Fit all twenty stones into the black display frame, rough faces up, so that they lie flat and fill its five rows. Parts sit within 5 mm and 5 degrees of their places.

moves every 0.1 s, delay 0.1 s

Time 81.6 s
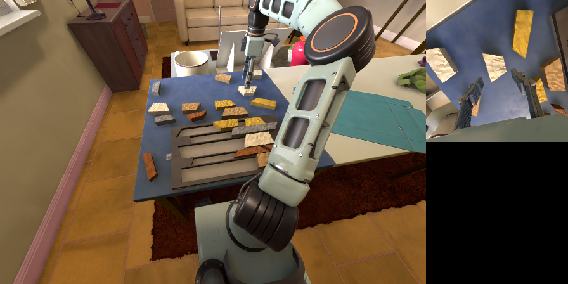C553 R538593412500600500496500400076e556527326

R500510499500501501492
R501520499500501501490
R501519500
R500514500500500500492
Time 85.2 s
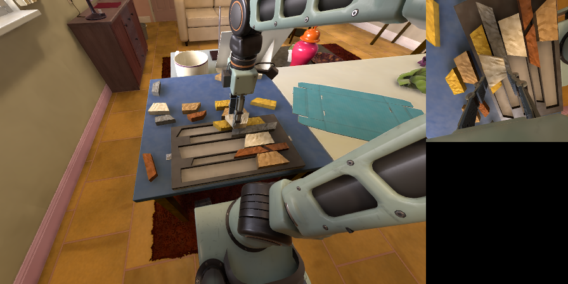C553 R516588343500600502513502401054e552500267

R487504457499497501500
R491510472498498500500
R494511484498498500500
R497508494
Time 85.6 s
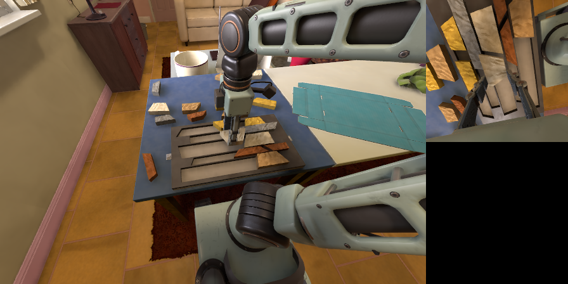C553 R511591327500600501517501401054e563505258

R499504499
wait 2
R500499500
hold
R501502500
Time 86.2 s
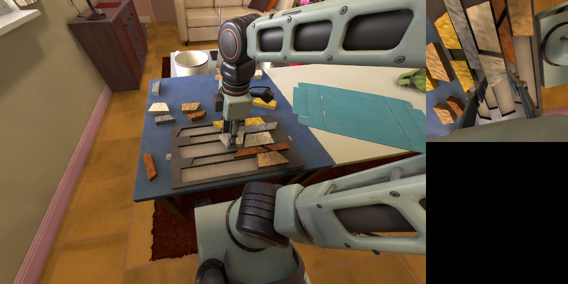C553 R510593326499600500518501402054e563505258

R501506500
R501508500
R501507500
R502506500
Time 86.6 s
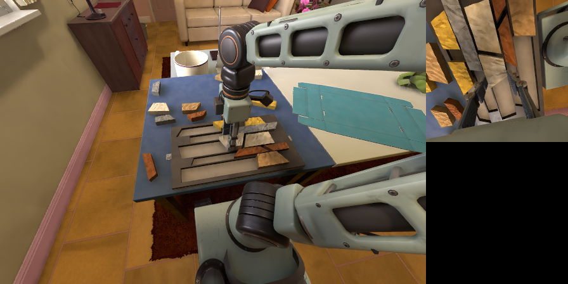C553 R511596326500600500518500402054e563504258

R502506500
R501504500
R501503500
hold
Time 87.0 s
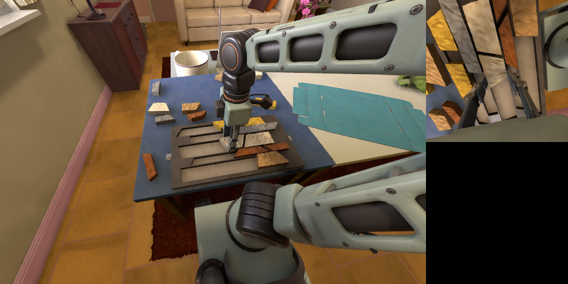C553 R511598326499600500518501402054e562504258

hold
hold
R500501500500500501510
R500501501500500501509
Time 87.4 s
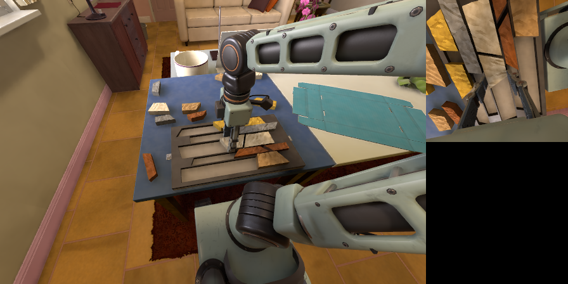C553 R512598326499600501518501402054e562504258

hold
hold
hold
hold
R500489501500501500507
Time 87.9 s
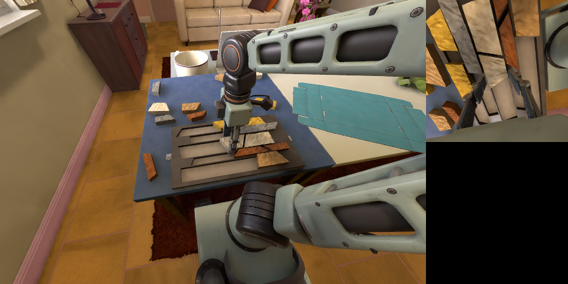C553 R512599326499600501518501402063e563504258

R500479507
R502481524500504501500e489495510
R504488542499507503500e475488521
R504495553499509504500e460485527
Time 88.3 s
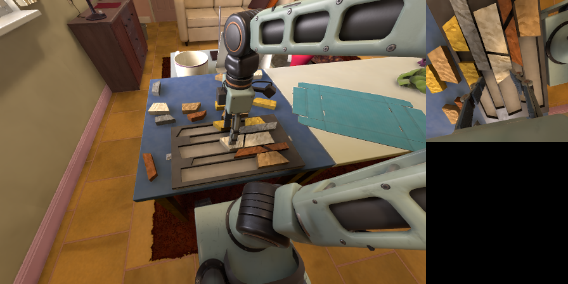C553 R512591334497600500513501401070e561503260

R504499556500510504500e448485530
R504500545501507502500e451489523
R503500528501504501500e461494514
R502500519501504501500e461496508
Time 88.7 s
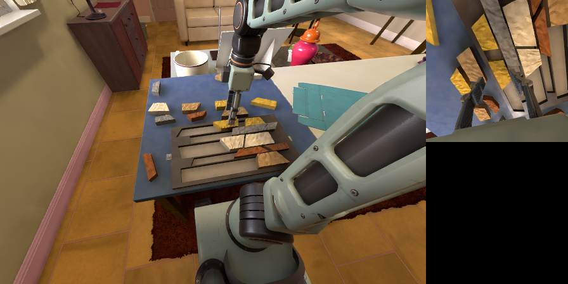C553 R514591354492600499501499400070e540497271

R502499518501504501500e440498507
R501499519502503501500e430503511
R502503519501503501500
R502501519501503501500
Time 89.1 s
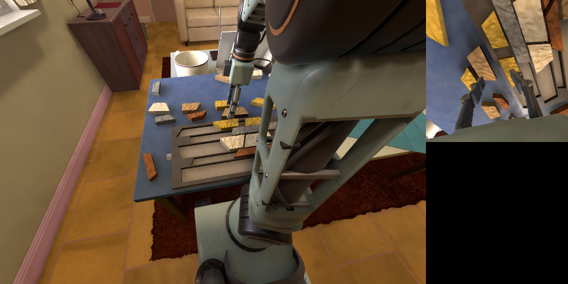C553 R515590362491600501496500400070e516497276

R503501525500504502500
R503500539500506503500
R504501551500509503500e472524553
R506502557501510504500e482529557
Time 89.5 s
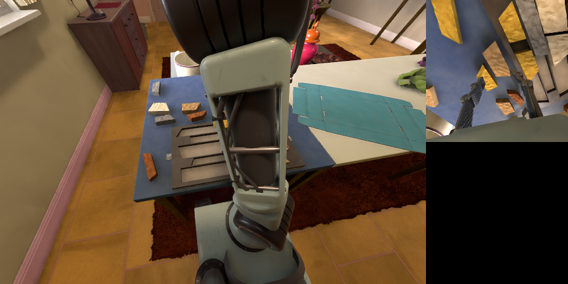C553 R516590376487599501488500401070e501503290

R506502562502511504500e494531558
R507501565502511504500e504533557
R506500565502511505500e512535555
R506500564503511505500e520536551
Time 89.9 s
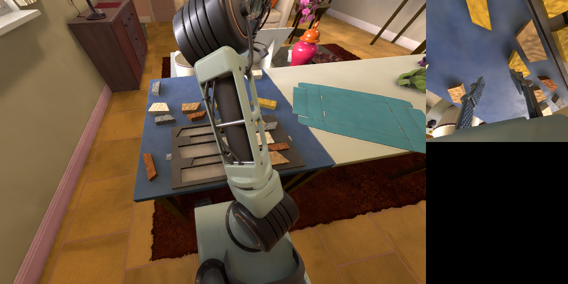C553 R519591403482598504473499404070e497517316

R506499564503511504500
R505500558503511504500
R504501551503510504500
R503503539503507503500
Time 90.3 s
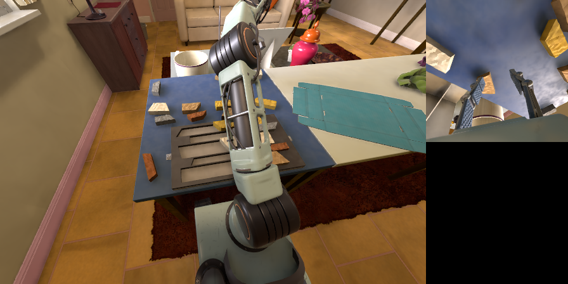C553 R522591429477597509458499409070e510535338

R502508527502505502500
R500507515502503501500
R500506507
hold
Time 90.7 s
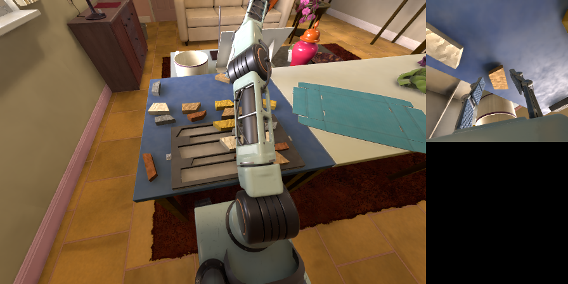C553 R522594439476596512453499412070e522547347

R500501500
hold
hold
hold
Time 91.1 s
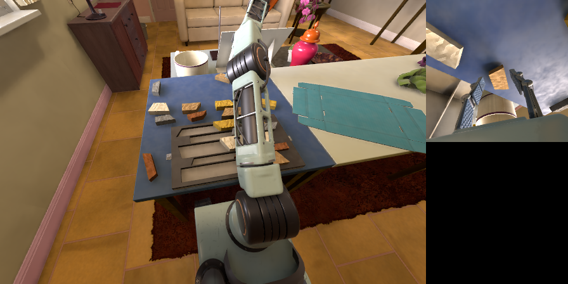C553 R522595439476596513453500412070e521547346

hold
Re504497499
hold
Re507495498
hold
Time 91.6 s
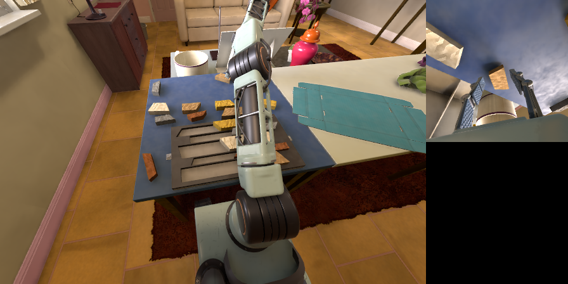C553 R522595440476596513452500412070e522546346

Re508495498
Re510495498
hold
Re507497499
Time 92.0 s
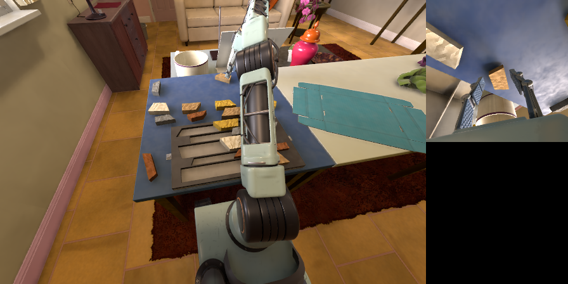C553 R523595439476596513452500412070e525544345

hold
hold
hold
R497504501500500500492
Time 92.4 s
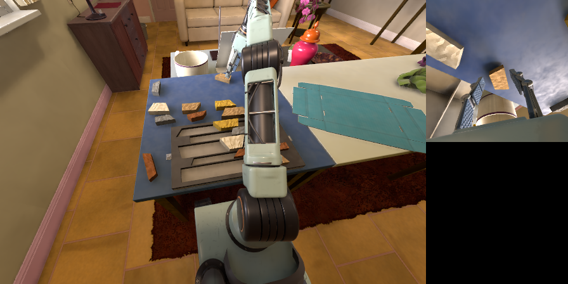C553 R523595440476596513452500412070e527543345

R496508502501500500490
R495511502
R496510501501500500490
R498508501500500500500
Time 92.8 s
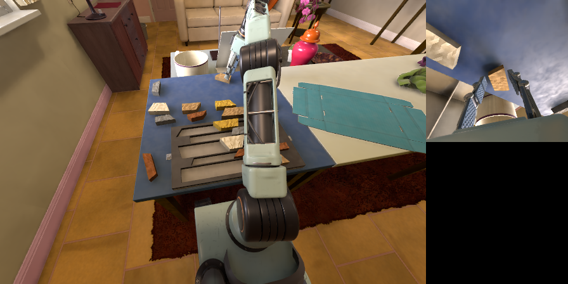C553 R521598440476596514452501412060e526542344

R499505501
hold
hold
R500500500500500500480
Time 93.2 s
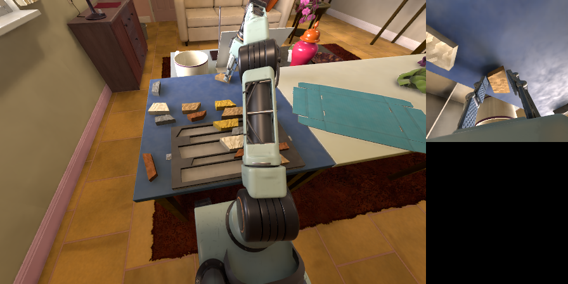C553 R520600441476596514452501412054e525542344

hold
hold
hold
hold
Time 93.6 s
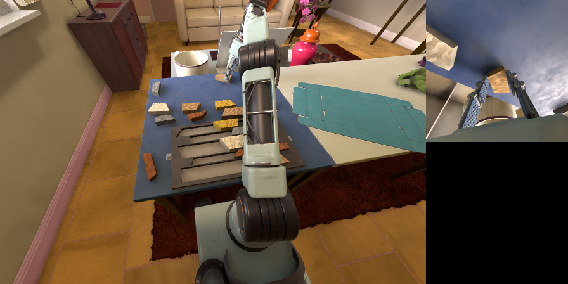C553 R520600441476596514452501412047e525542344

hold
hold
hold
R500490500
